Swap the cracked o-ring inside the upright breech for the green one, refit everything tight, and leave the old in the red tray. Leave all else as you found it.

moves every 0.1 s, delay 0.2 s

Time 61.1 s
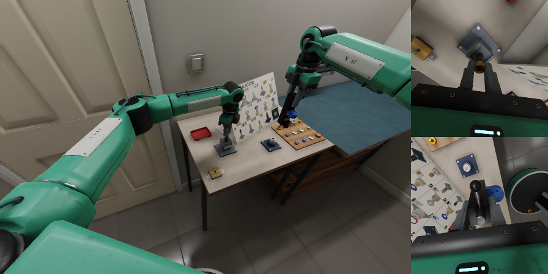C542 R584583386500600500524500403032e614538298 L526628391500600499534500594018e443571346

L499496498500483500500
hold
hold
hold
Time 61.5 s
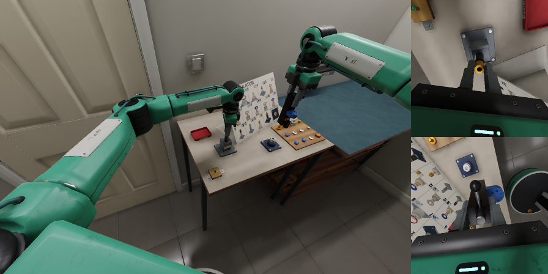C542 R584583386500600500524500403032e614538298 L526627392500600500493500600018e443572347

hold
L499495498
L499489498
L499481498
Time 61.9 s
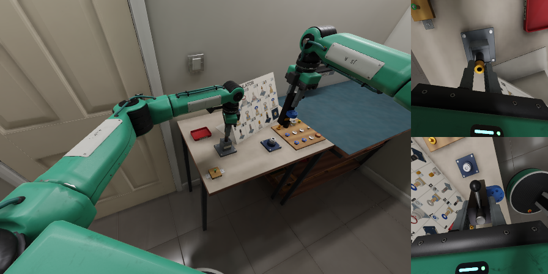C542 R584583386500600500524500403032e614538298 L526627391500600500494500600018e443571346

L499476499
L499478499
L499484499
L499491499
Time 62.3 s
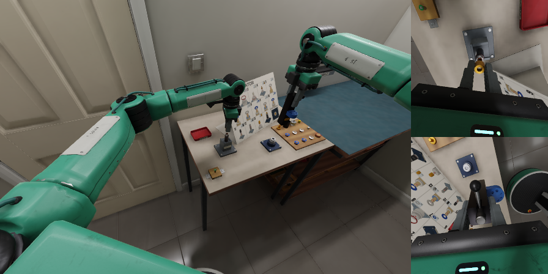C542 R584583386500600500524500403032e614538298 L526619392500600500494500600018e443569347

hold
hold
L502495493500505500500e503495500
L505493486500512500500
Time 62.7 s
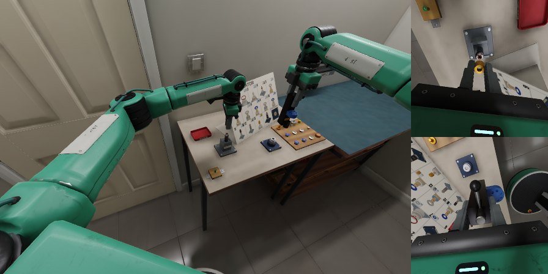C542 R584583386500600500524500403032e614538298 L525616391500600500494500600018e443567347

L510498474500523500500
L514507464500534500500
L516519461500537500500
L515531462500536500500e506517498
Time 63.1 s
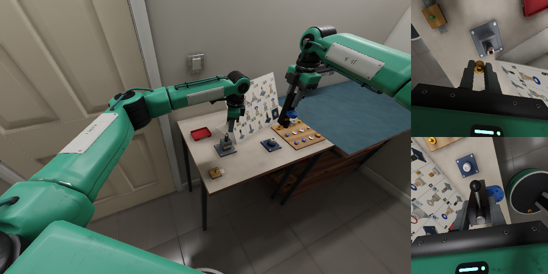C542 R584583386500600500524500403032e614538298 L530617381500600500527500596018e443567347

L512541470499528500500e507520497
L508548479499520500500e508524496
L505550487500512500500e507526495
L502548493500506500500e507524495
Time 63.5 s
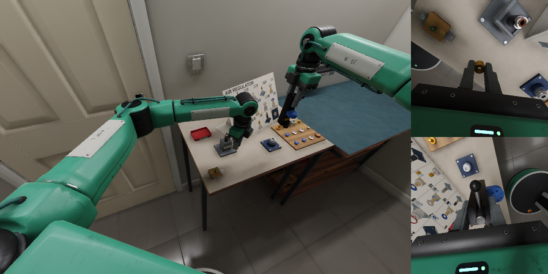C542 R584583387500600500524500403032e614538298 L536634369499600500566501575018e445575346

L500540497
R499497498 L499528499
L499517498
L499509499
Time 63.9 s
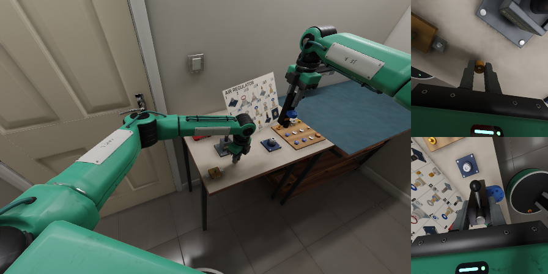C542 R584583387500600500524500403032e614538298 L536651367499600499570501572018e447582344

L499503500
L499501499
hold
hold
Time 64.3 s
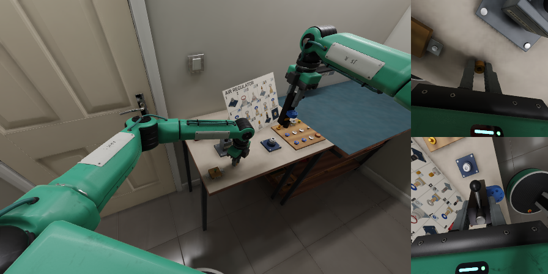C542 R584583387500600500524500403032e614538298 L537654367500600500570500572018e447585344

L499500499500500500510
L499498499
L499491499
L499481499
L499468499
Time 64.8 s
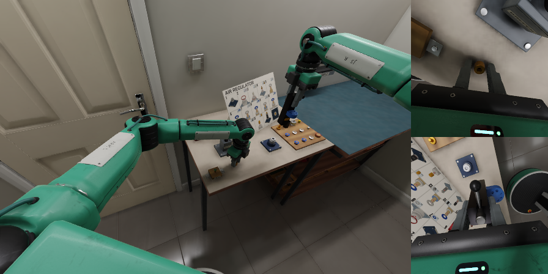C542 R584583387500600500524500403032e614538298 L536654367499600500570501572028e447585344

L498456501500501500500e498478505
L496450506500503500500e497474505
L494450513500506500495e497474504
L489454522500511500500
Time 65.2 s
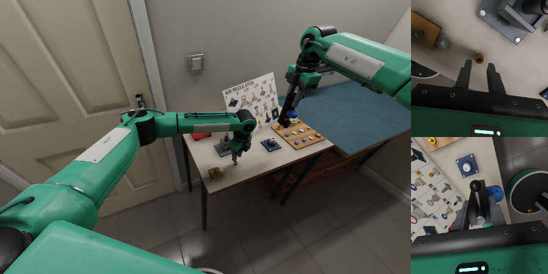C542 R584583386500600500524500403032e614538298 L536639368500600500571500571028e445576346

L485460530500515500491
L483473537500518500500
L482485540500519500500
L485500531500515500500
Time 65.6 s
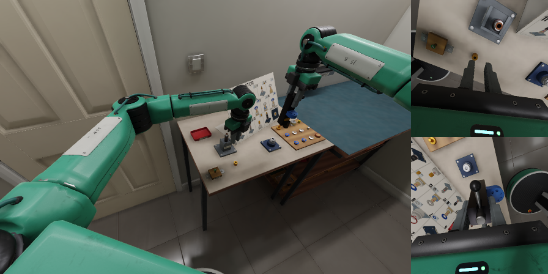C542 R584583386500600500524500403032e614538298 L531621379500600500583500556018e443567347

L491511519500510500500
L496516508
L498515501
L499508498
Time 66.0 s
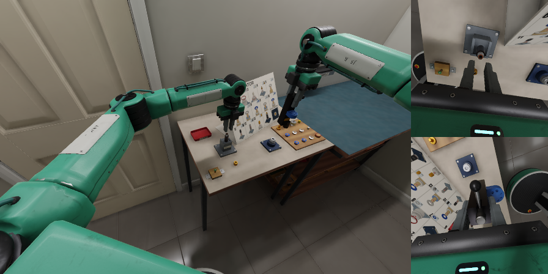C542 R584583386500600500524500403032e614538298 L526622391500600499592500539018e443568347

hold
hold
hold
hold
